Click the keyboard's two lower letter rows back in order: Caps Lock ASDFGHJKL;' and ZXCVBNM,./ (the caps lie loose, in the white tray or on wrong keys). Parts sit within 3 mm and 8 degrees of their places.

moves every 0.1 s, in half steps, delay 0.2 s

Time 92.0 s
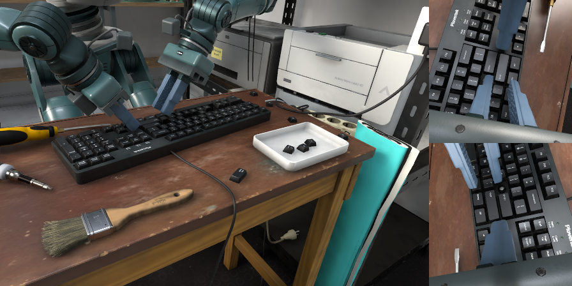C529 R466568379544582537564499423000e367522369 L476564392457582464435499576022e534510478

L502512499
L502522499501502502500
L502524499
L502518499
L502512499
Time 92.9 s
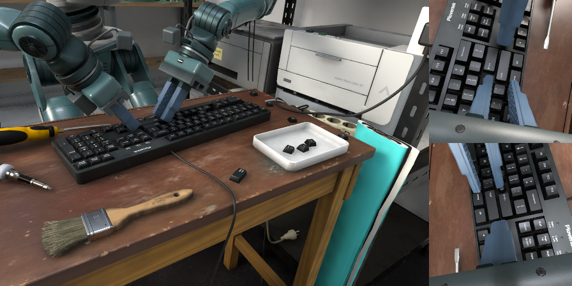C529 R466568379544582537564499423000e367522369 L476568392456582464436499576022e533512478

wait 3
L502504499
L502502499
L502502499500500500500
hold
hold
L502504499501500502496
hold
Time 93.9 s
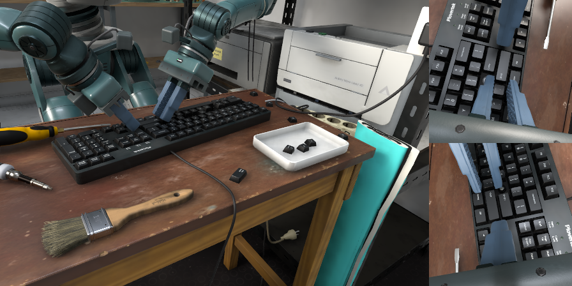C529 R466568379544582537564499423000e367522369 L476568392456582464436499576019e533512478

L502502499500500500496
hold
hold
hold
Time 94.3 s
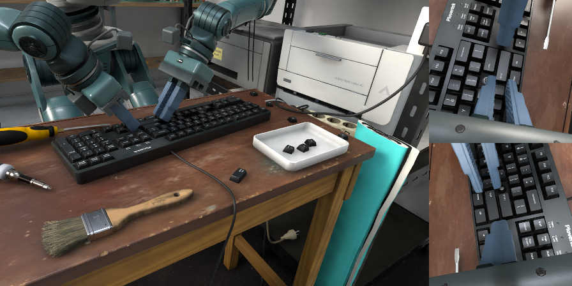C529 R466568379544582537564499423000e367522369 L476568392456582464436499576015e533512478

L502500499499500498490
L502498499496500495500
L502496499495500494500
L502494499492500494500
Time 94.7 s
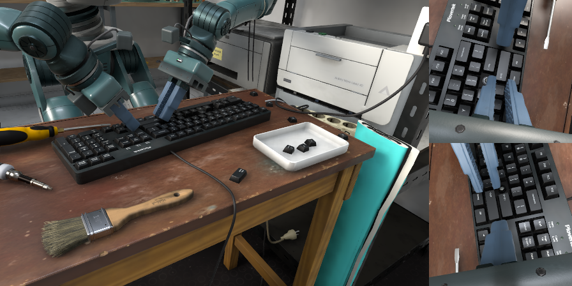C529 R466568379544582537564499423000e367522369 L475568392458583462435502576014e533512478

L502492499493500495500
L502492499495500497500
hold
hold
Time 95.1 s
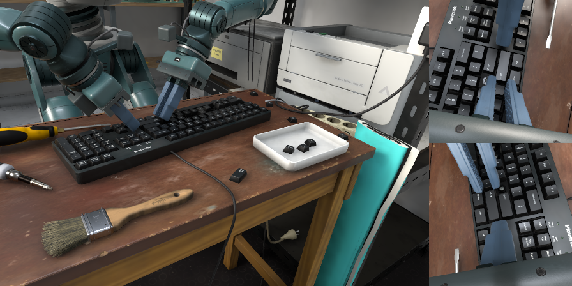C529 R466568379544582537564499423000e367522369 L476568392461582459436508576014e533512479

L500492500497500500500
L498492501
L498498501499500498500
L500504500499500498500
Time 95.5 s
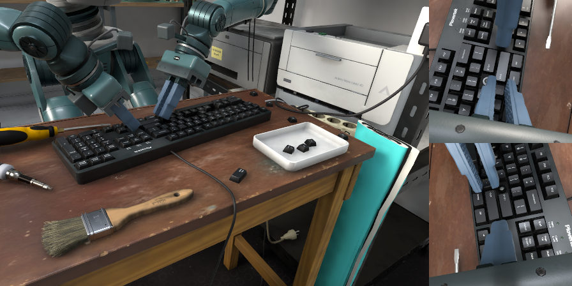C529 R466568379544582537564499423000e367522369 L475566392462582458436509576000e534511480

hold
L502502499500500500500
hold
R502502499500500500500
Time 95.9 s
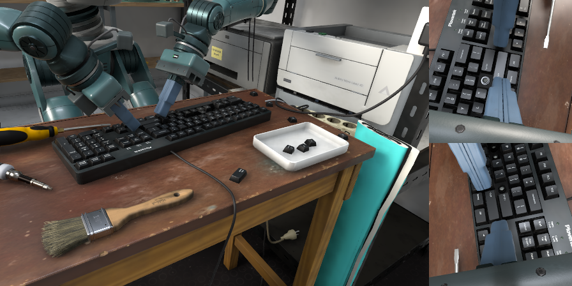C529 R466568379544582537564499423000e367522369 L475566393462582457436510576000e534511480

hold
hold
hold
L500502500
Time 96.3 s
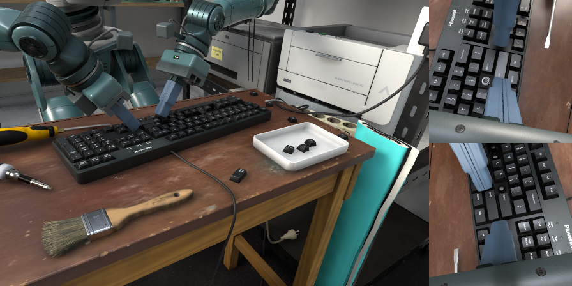C529 R466567379545582537564499424000e367522369 L475566392462582457436510576000e534511480

hold
hold
R500492500 L500500500
R500482500 L500496500501500502522
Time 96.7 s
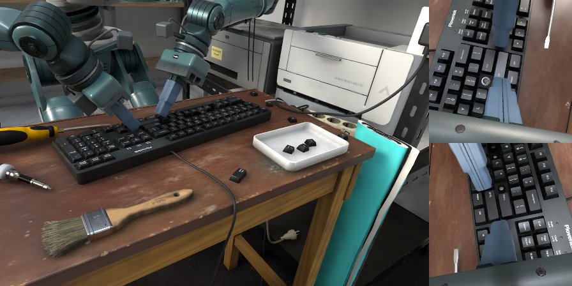C529 R466567379545582537564499424000e367522369 L475566392462582457436510576000e534511480

R503478497500500503500 L502486499503500503500
R504484499 L504482499507500505500
R503500500500502503500 L506492498512500508500
R501514502 L503504497512500511500
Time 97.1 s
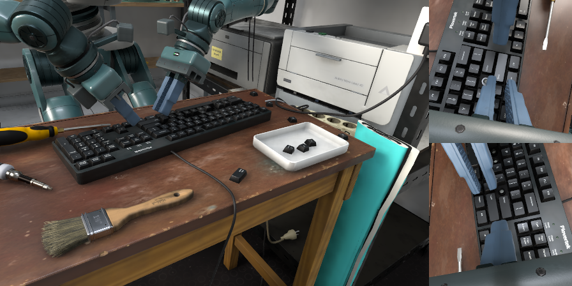C529 R467564379543582537564500423000e368521368 L476564392460582460435505576022e534510480

R500524500500500500500 L502506499508500506500
R500526500
R500528500
R500532500
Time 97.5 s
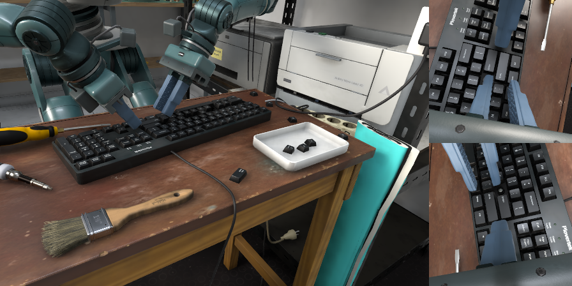C529 R467567379543582536564500423000e369522368 L476564392457583464435499576022e534510478

R500534500
hold
hold
hold
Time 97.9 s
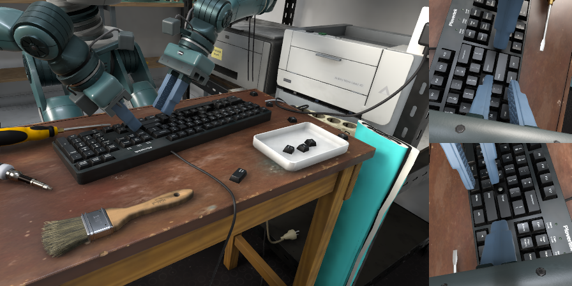C529 R467567379545582537564499423000e368523369 L476564392457583464435499576022e534510478

L502510496
L502518496
L502522496
L503518497
L502512499
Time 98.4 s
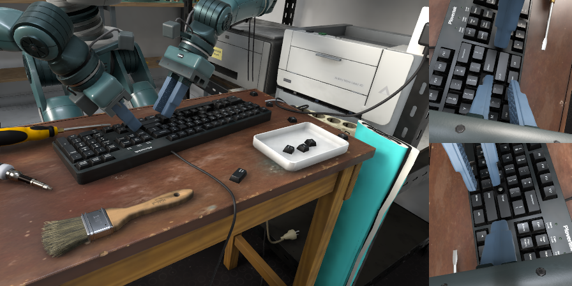C529 R467567379545582537564500423000e368523369 L476566392457583464435499576022e533512478

hold
L502506499501498502497
hold
hold
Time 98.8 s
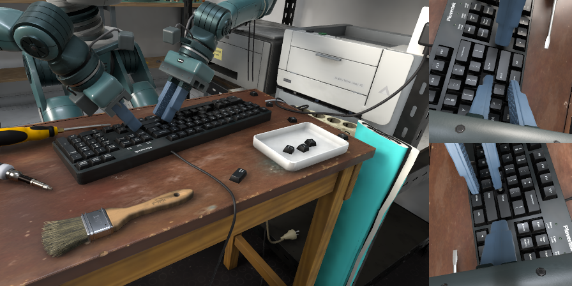C529 R467567379545582537564499423000e368523369 L476568392457582464435499576022e533512478

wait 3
L502504499
L502502499
hold
hold
L502502499500500500496
hold
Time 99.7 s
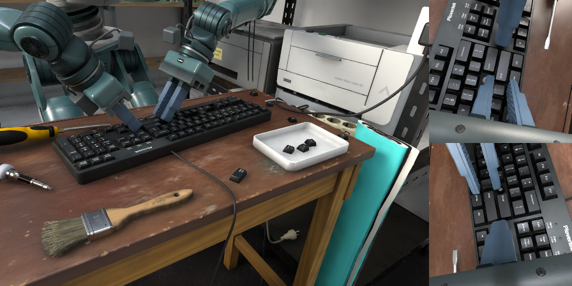C529 R467567379545582537564500423000e368523369 L476568392456582464435499576019e533512478

L504504499502500499496
hold
hold
hold
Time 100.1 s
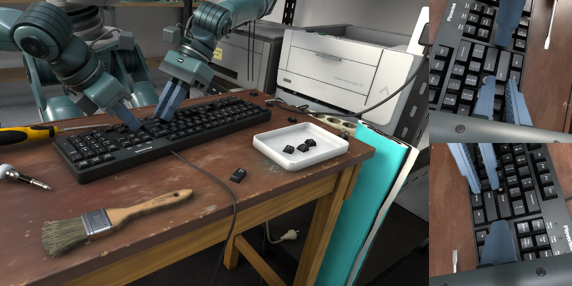C529 R467567379545582537564499423000e368523369 L476568392457583464435499576015e533512478

L502500499499500498490
L502498499495500497500
L504502499494500492495
L500500497495500494500
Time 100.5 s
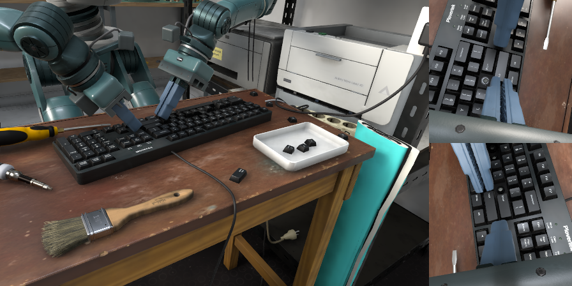C529 R467567379545582537564499423000e368523369 L476567392458582462435502576000e533512479

hold
hold
R502502499500500500500
hold
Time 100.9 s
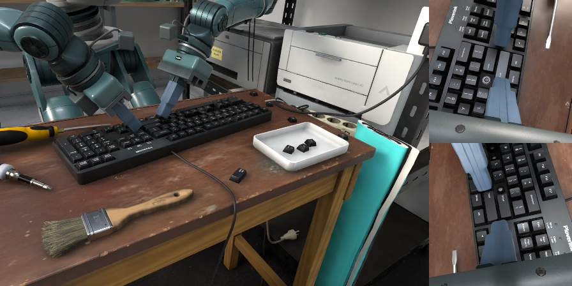C529 R467567379545582537564499423000e368523369 L476567392460583460435505576000e534511479

hold
hold
L500502500
hold
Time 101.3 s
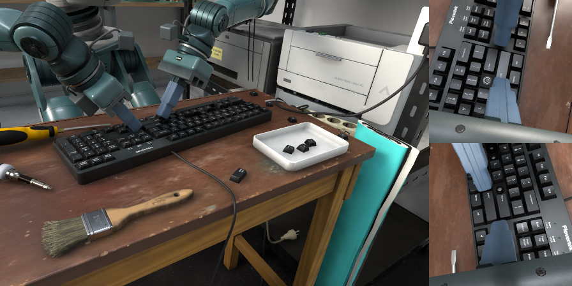C529 R467567378545582537564499423000e368523369 L476567392460583460435505576000e534511479

R500494500 L500498500
R500484500 L500494500500500500522
R500478500500500503500 L500486500501500502500
R500480500 L500482500
R501496502500500503500 L503490497504500505500
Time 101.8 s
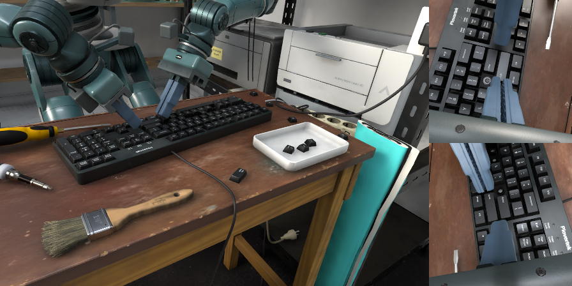C529 R467564378544582536564500423000e368521368 L476565392460583461435504576017e534511479

R500512500 L503502497508500506500
R500524500 L502506499507502505500
R500526500
R498528501
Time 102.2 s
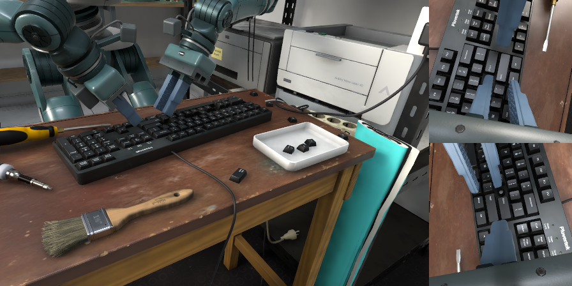C529 R467567378543583536564501423000e369522368 L477564391457583464435499576022e534510478

R498530501
R498532501
hold
hold
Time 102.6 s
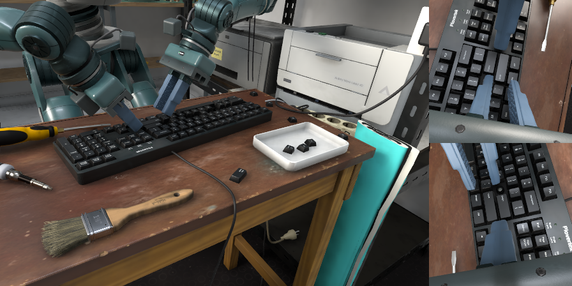C529 R467567379545582536564499423000e369523369 L476564392457583464435499576022e533510478

hold
L500510497
L500518497501498502500
L502522499
L503518497
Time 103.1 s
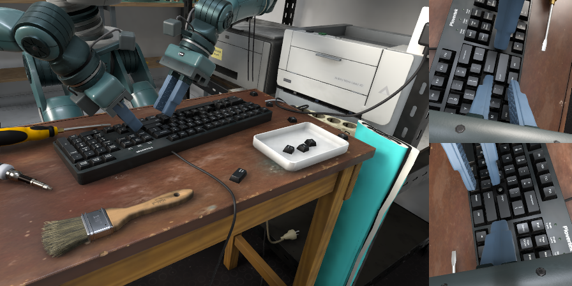C529 R467567379545582537564499423000e369523369 L476566391457583464435499576022e533511478

L502512499
L502506499
L502506499500500500497
hold
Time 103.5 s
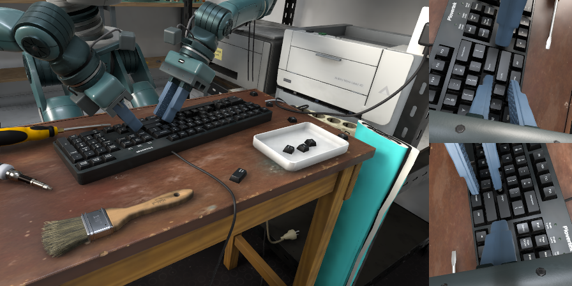C529 R467567379545582537564499423000e369523369 L476568391456582464435499576022e533512478

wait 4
L502504499
L502502499
hold
hold
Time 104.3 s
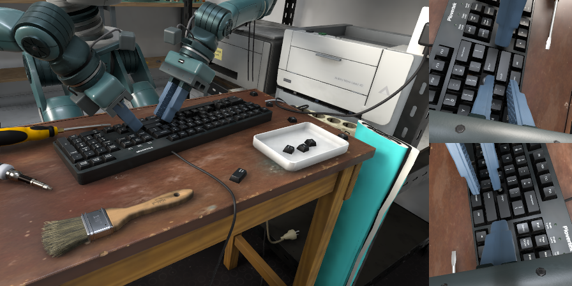C529 R467567379545582537564499423000e369523369 L476568391457582464435499576020e533512478

L502502499500500500496
hold
L502502499500500500496
hold
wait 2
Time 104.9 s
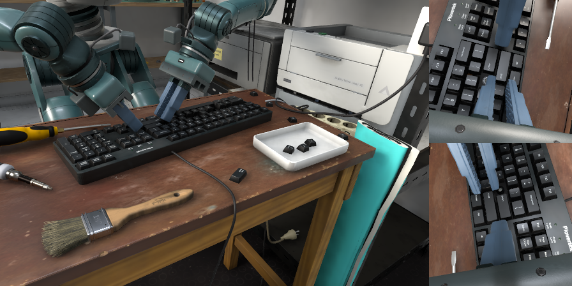C529 R467567379545582537564499423000e369523369 L476568391457582463435499576015e533512478

L502502499499500498490
L502500499496500495500
L502498499495500494500
L500500500495500494495
L500500497495500497500
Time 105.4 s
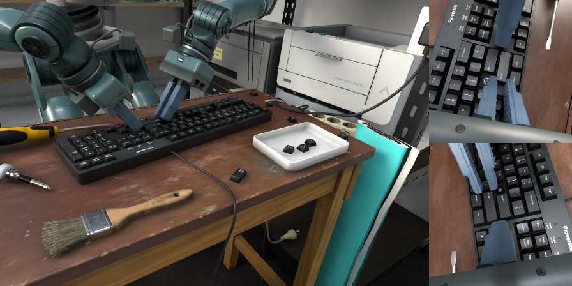C529 R467567379545582537564499423000e369523369 L476567392459583461435503576000e533512479

hold
L502502499
hold
R502502499500500500500
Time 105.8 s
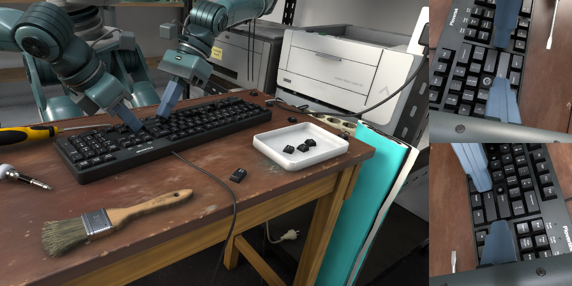C529 R467567379545582537564499423000e369523369 L476567392460582459435506576000e534512479

hold
hold
hold
hold
R500492500 L500498500
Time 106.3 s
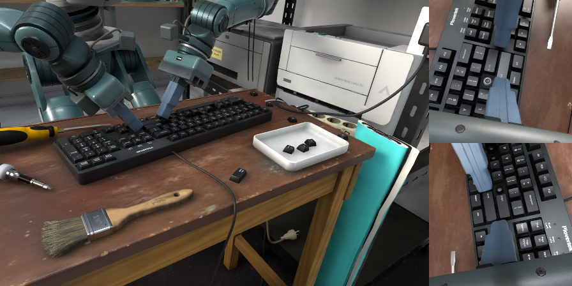C529 R467567378545582537564499423000e369523369 L476567391460582459435506576000e534512479

R500482500 L500494500500500500522
R500478500500500503500 L500486500501500502500
R498484501 L500482500503500503500
R498500501500500503500 L502492499507500505500
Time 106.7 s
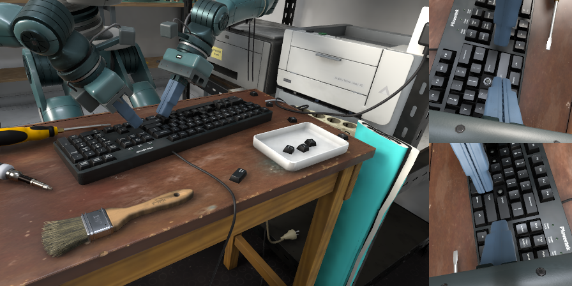C529 R467564378544582536564500423000e369522368 L476565391460582460435506576010e534511479

R500514500 L503504497509500508500
R500524500 L502506499507500505500
R500526500
R500528500
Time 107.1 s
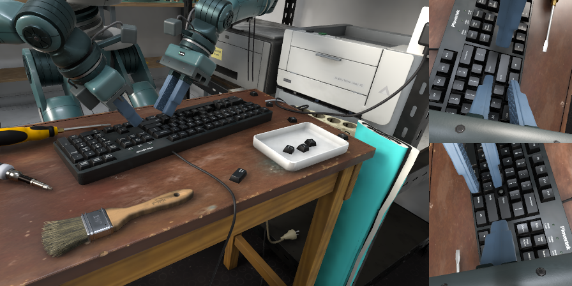C529 R467566378543583536564501423000e369522368 L477565391457582464435499576022e533511478

R500530500
R498532501
R498534501
hold
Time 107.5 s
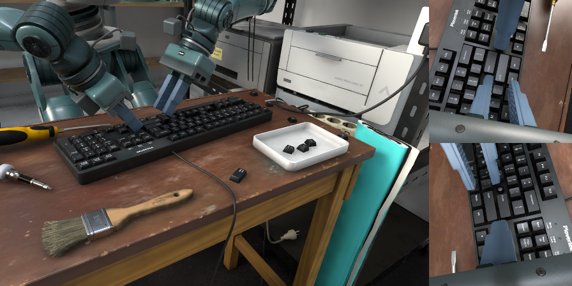C529 R467567378544582537564499423000e369523369 L476564391457583464435500576022e533511478

hold
L502510499
L502518499
L502522499
L502518496
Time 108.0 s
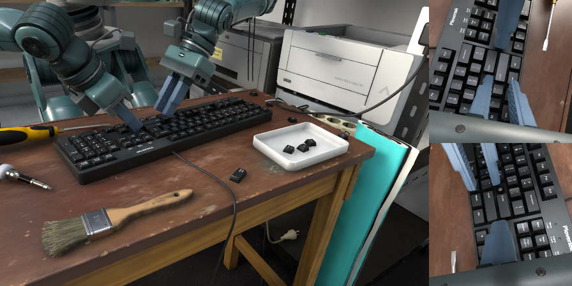C529 R467567378545582537564499423000e369523369 L476566392457583464435500576022e533511478

L503512497
L502506499
hold
L502506499501500502497
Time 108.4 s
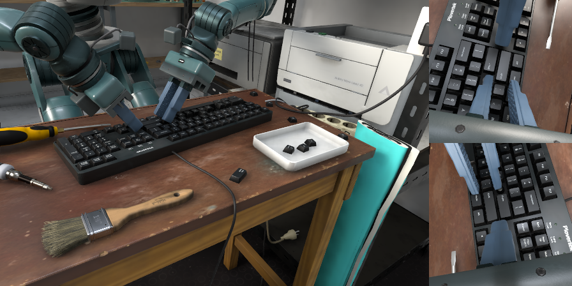C529 R467567378545582537564499423000e369523369 L476568391457582463435500576022e533512478

hold
hold
L503506500502500499500
hold
hold
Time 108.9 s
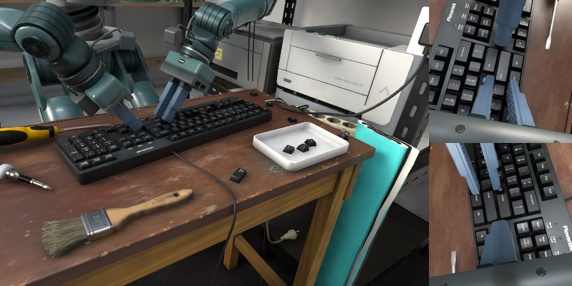C529 R467567378545582537564499423000e369523369 L476568391456582463435499576020e533513478

L503504497
L503502497
hold
L503502500500500500496
hold
L502502499500500500496
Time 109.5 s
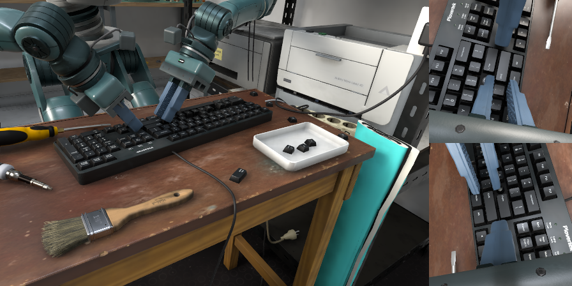C529 R467567378545582537564499423000e369523369 L476568391457582464435499576016e533512478

hold
hold
hold
L502502499499500498490
L502498499496500495500
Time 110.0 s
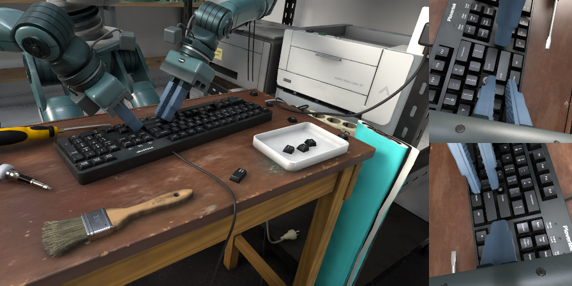C529 R467567378545582537564499423000e369523369 L476568392457582463435500576015e533512478

L502498499495500494500
L500498500493500495493
L502500499493500495493
L502500499496500495493
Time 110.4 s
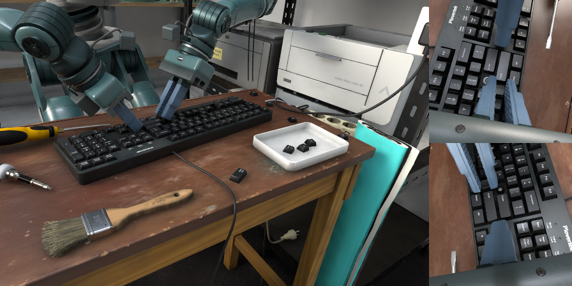C529 R467567378545582537564499423000e369523369 L476567392460582460435505576014e534512479

hold
hold
hold
hold
